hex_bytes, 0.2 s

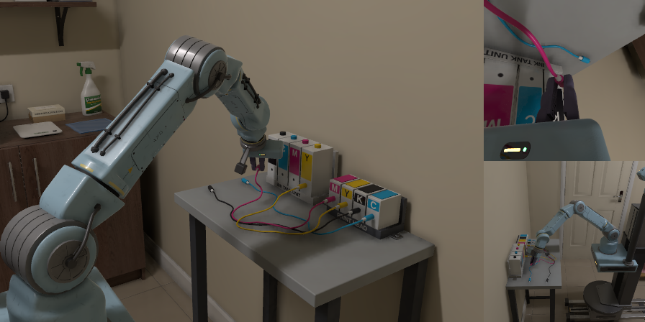R 41 443 1271, 10 88 46, -98 1 19, 11. Camera 525, 0 32 95, 100 0 0

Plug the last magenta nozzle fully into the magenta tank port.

85472F7FD8D87FF9A1FF1
